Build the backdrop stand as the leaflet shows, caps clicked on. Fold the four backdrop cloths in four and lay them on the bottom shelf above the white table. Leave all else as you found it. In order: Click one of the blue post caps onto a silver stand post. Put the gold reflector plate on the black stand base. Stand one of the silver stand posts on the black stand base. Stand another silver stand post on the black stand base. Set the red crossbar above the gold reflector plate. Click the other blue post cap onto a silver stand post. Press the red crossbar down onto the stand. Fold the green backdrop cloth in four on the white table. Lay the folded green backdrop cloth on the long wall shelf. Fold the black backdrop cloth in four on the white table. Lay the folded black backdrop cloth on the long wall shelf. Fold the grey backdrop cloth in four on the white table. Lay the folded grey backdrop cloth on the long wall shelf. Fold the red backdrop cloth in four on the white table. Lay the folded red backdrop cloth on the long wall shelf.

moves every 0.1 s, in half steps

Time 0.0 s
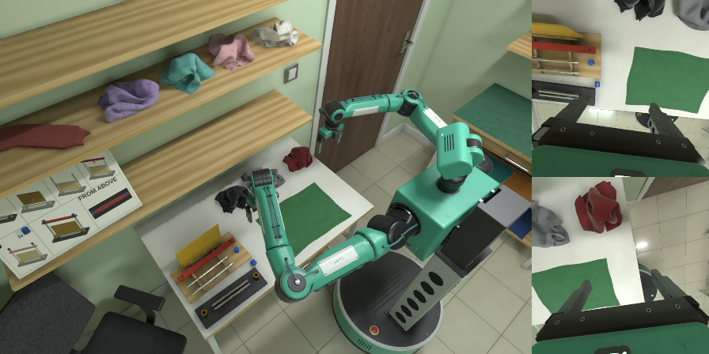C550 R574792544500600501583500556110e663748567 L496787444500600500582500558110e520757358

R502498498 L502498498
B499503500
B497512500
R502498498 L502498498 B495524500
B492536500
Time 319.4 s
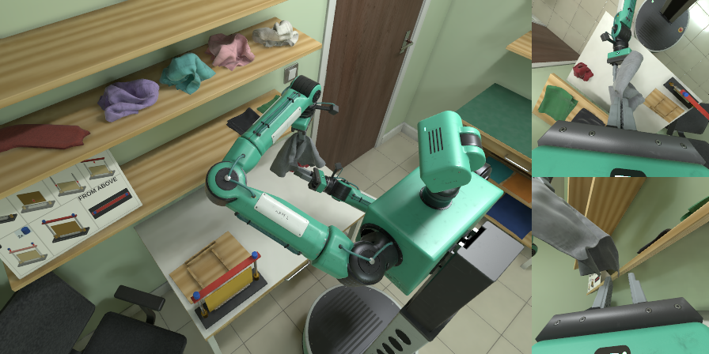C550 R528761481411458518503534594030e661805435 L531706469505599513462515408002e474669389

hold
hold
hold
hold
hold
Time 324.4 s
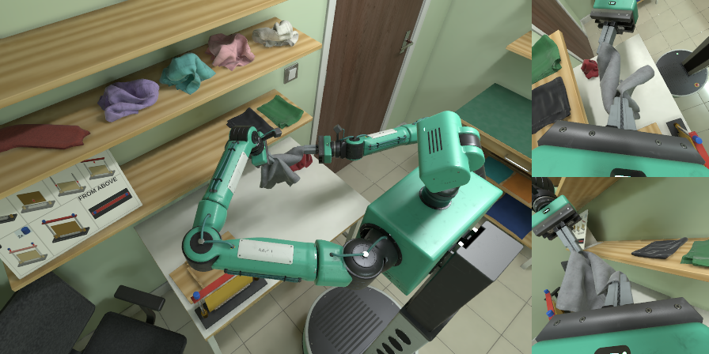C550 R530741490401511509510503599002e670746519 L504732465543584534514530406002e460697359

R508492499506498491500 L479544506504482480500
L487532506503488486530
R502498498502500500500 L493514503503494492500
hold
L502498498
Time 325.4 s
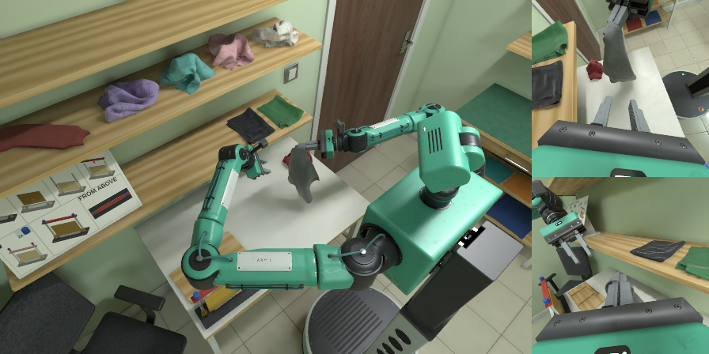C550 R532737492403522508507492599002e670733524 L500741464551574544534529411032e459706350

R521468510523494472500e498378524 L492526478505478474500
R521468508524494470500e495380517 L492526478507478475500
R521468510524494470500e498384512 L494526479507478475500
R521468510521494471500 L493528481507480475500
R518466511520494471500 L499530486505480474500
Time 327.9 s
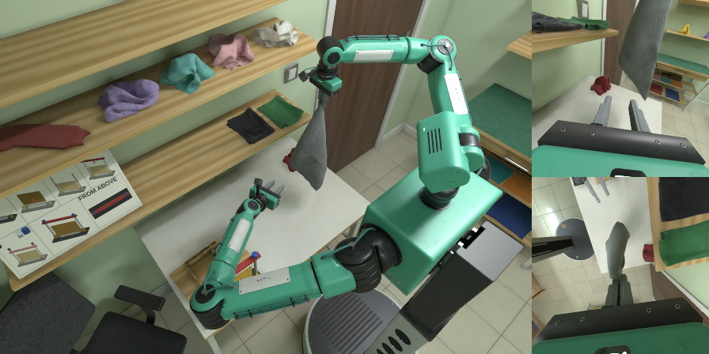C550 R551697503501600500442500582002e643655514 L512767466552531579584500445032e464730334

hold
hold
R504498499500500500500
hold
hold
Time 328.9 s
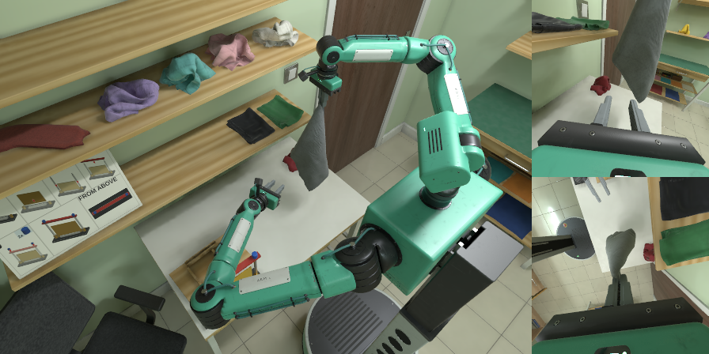C550 R551697503501600500442500582002e643655514 L512767466552531579584500445032e464730334

hold
hold
hold
hold
hold
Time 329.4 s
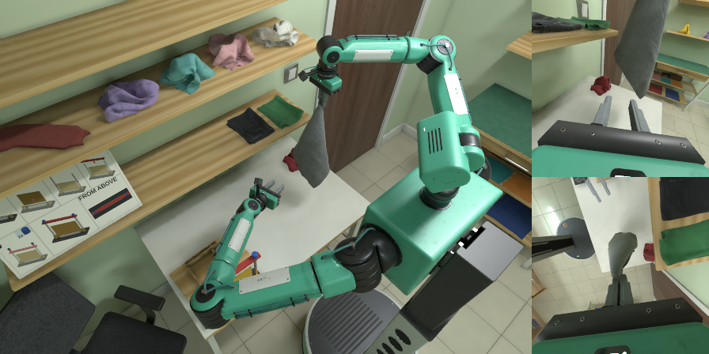C550 R551697503501600500442500582002e643655514 L512767466552531579584500445032e464730334

hold
hold
hold
hold
hold
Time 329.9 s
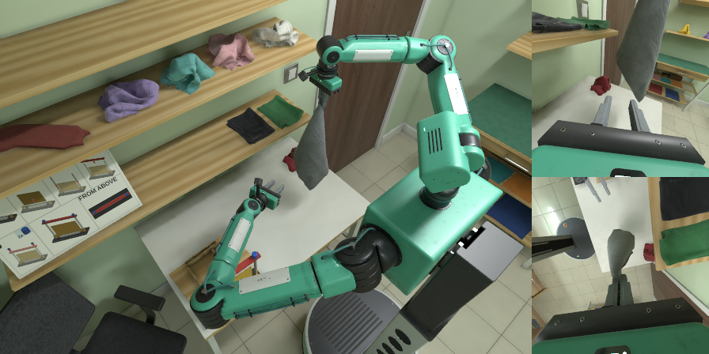C550 R551697503501600500442500582002e643655513 L512767466552531579584500445032e464730334

hold
hold
hold
hold
hold
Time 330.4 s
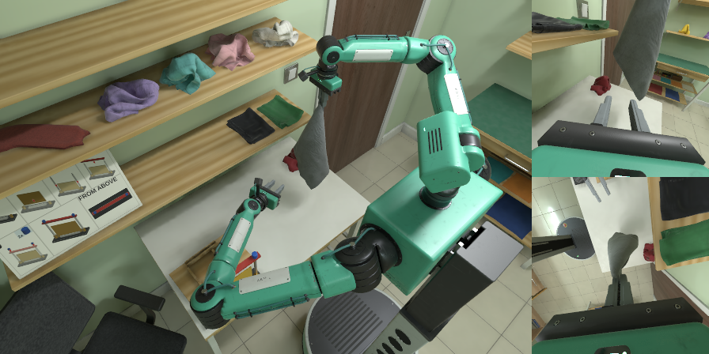C550 R551697503501600500442500582002e643655513 L512767466552531579584500445032e464730334

hold
hold
hold
hold
hold
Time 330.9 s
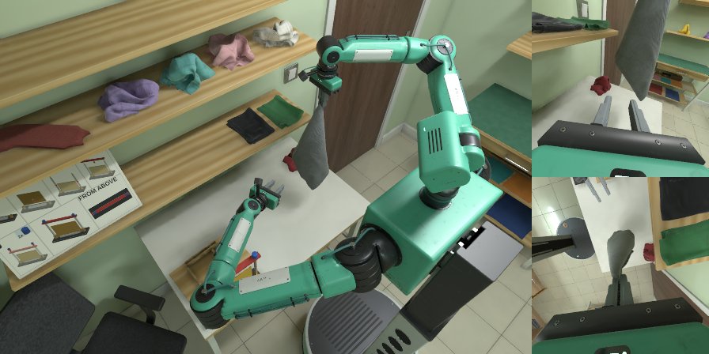C550 R551697503501600500442500582002e643655513 L512767466552531579584500445032e464730334

hold
hold
hold
hold
hold
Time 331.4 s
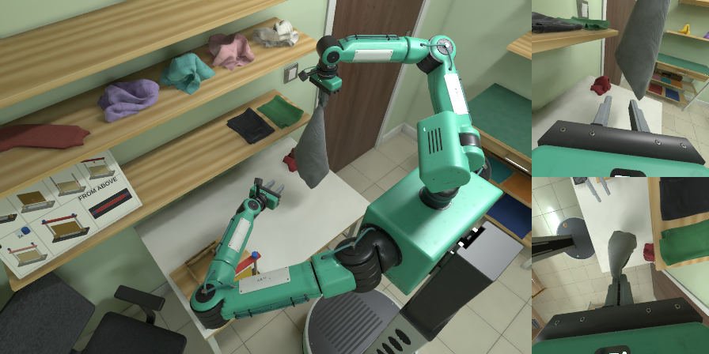C550 R551697503501600500442500582002e643655514 L512767466552531579584500445032e464730334

hold
hold
hold
hold
hold
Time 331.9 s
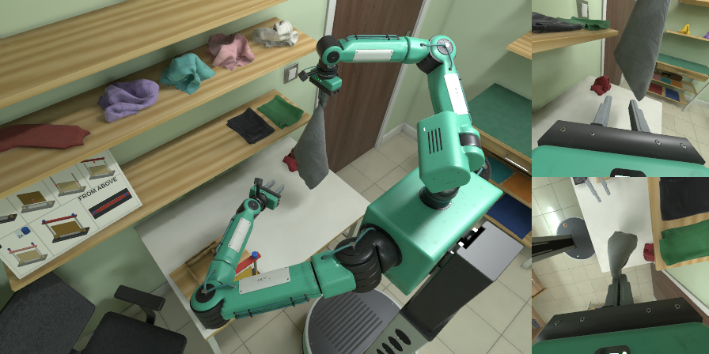C550 R551697503501600500442500582002e643655514 L512767466552531579584500445032e464730334

hold
hold
hold
hold
hold
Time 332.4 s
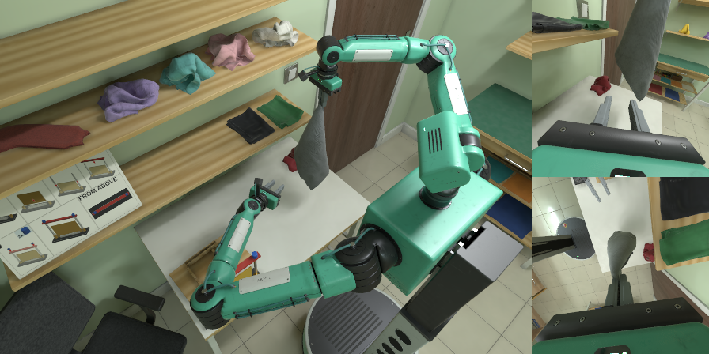C550 R551697503501600500442500582002e643655514 L512767466552531579584500445032e464730334

hold
hold
hold
hold
hold
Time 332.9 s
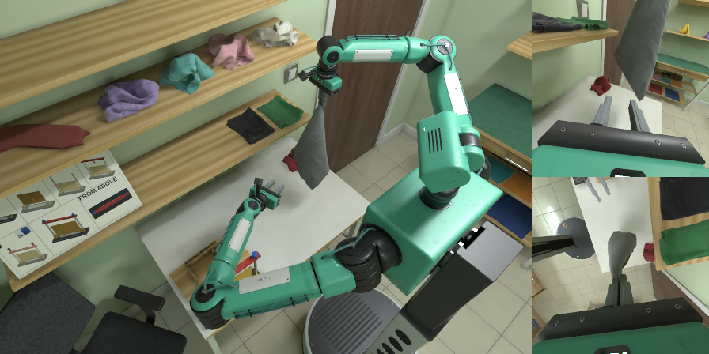C550 R551697503501600500442500582002e643655514 L512767466552531579584500445032e464730334

hold
hold
hold
hold
hold
hold
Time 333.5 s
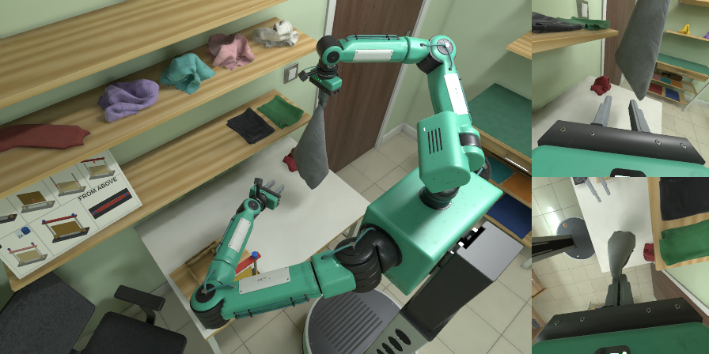C550 R551697503501600500442500582002e643655514 L512767466552531579584500445032e464730334

hold
hold
hold
hold
hold
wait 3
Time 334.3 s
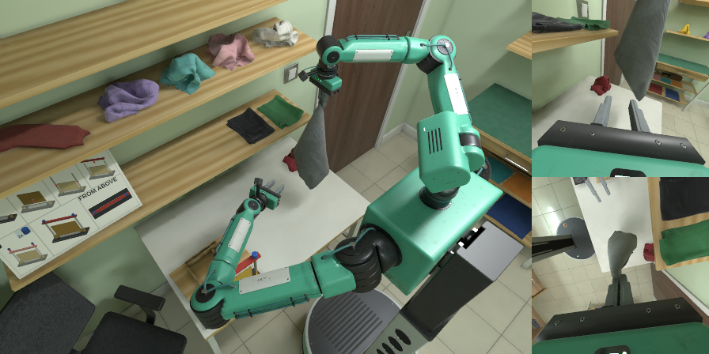C550 R551697503501600500442500582002e643655514 L512767466552531579584500445032e464730334

R502498498500506500500 L506498499502498500500
R502498498500516500500 L511498498502496500500
R502500498500528500500 L515500497500496500500
R502500498500536500500 L517500497500494500500
R502500500500538500500 L519502497500494500500
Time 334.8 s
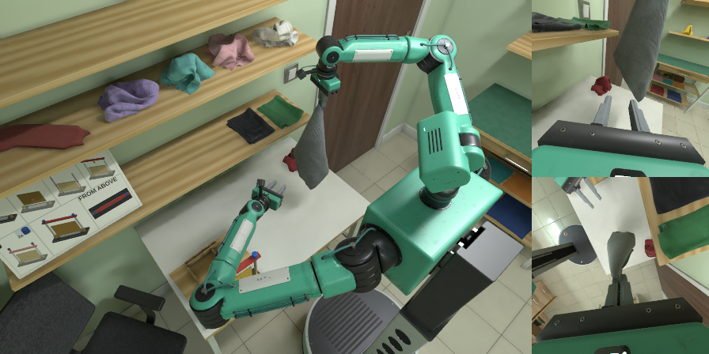C550 R551697503501600501458500591002e642654513 L514767466549531581585500448032e463729334

R502500500498540500500e497488493 L519500497500494502500
R502498498500540500500 L519500497500494502500
R502498498500540500500 L521500496500492500500
R502500498500540500500 L519502495500492500500
R502500500500540500500 L519500497500494500500
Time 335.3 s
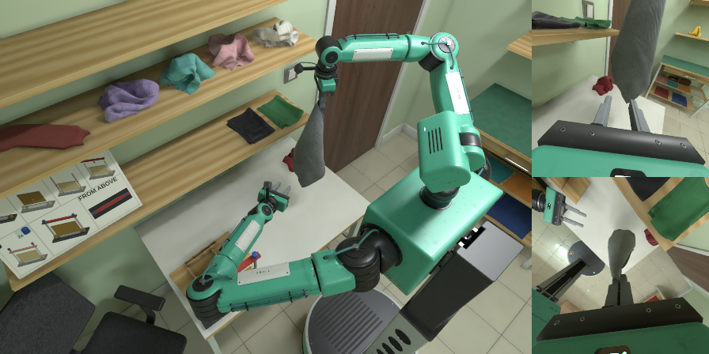C550 R551698503501600500493500600002e642651511 L519768465544531584589500454032e461722338

R502498500500538500500 L519500497500494502500
R502498500500538500500e497488491 L519500495500494502500
R502498500502540502500 L517500497500494500500
R502498498502540500500 L517500497500494500500
R502500498500540500500 L519500495500492500500
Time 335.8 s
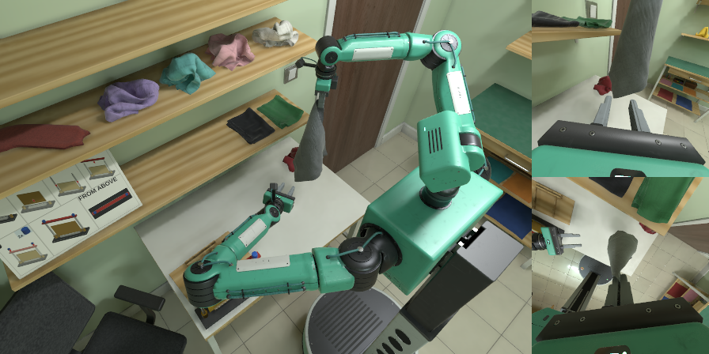C550 R550698503501600500528500596002e643648509 L523769464540531587591500459032e460714344

R502500498500540500500 L519500497500492502500
R502500500500540500500e497490491 L519502497500494502500e498476532
R502498500500538500500 L517500497500494502500
R502498498500538500500 L519500495500494500500
R502500498502540500500 L519502495500494500500
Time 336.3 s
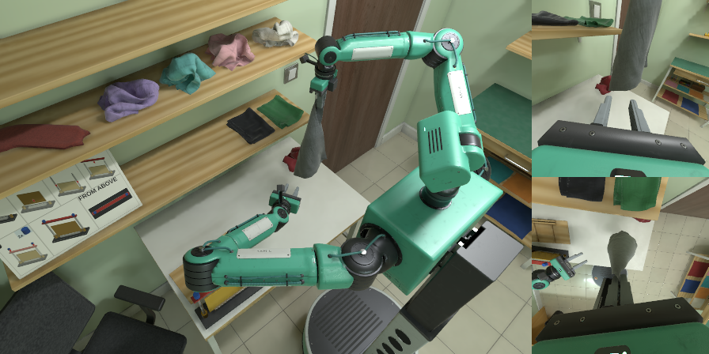C550 R550698504501600499560500580002e643646508 L528769464534531589593500464032e459708351

R500500498502540500500e496488489 L519502497500494500500
R502500498500538502500 L519500497500494500500
R502498498500538502500 L519500495500494502500
R502498500500540500500 L519502495500492502500
R502498500500540500500e492488488 L519500497500492500500
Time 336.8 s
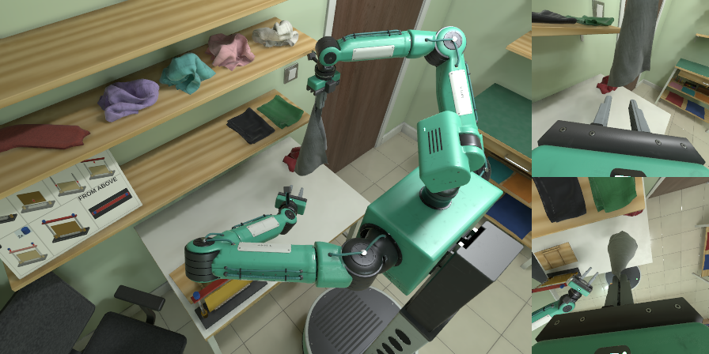C550 R550698503500600500582500557002e643643505 L531770463529531590595500469032e459707357

R502500498500540500500 L519500497500494500500
R502500498500538500500 L517502495500494500500
R500498498500538500500 L519502495500494500500
R500498500500540500500 L519502495500494500500
R502500500500540500500e492486486 L517500497500494502500
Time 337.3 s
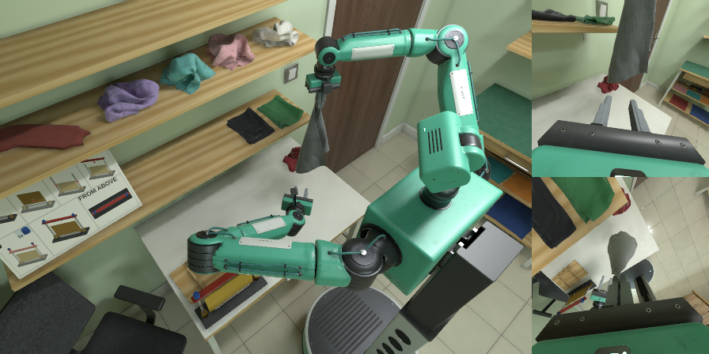C550 R549699504500600499598500521002e642640503 L536771463523531592597500476032e460708362

R502500498500540500500 L519500497500492502500
R502498498502540500500 L519500495500494500500
R502500498502538500500 L517502495500494500500
R502500498500538500500e494510509 L511500498
R500500498500538500500 L508498499
